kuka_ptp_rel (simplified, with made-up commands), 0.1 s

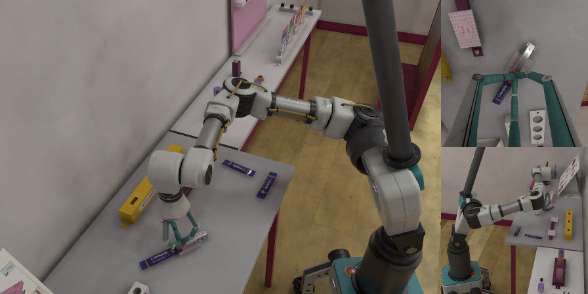R joints 125 11 -89 86 103 -95 -41, 682 73 33, 0 0 -100, -46 89 -1, 0, tips 0 -5 197, 4 2 197, -3 2 197. Torso joints 109. Base. Camera 550 690 947, 1 -74 -68, -100 3 -4

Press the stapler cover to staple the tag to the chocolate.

PTP_REL {A1 0.99, A2 0.23, A3 0.14, A4 0.20, A5 0.92, A6 -0.35, A7 0.08}
SET_thumb({thumb_x 0.0, thumb_y -26.0, thumb_z 13.0})
SET_index({index_x 32.0, index_y 18.0, index_z 19.0})
SET_middle({middle_x -31.9, middle_y 18.0, middle_z 18.0})
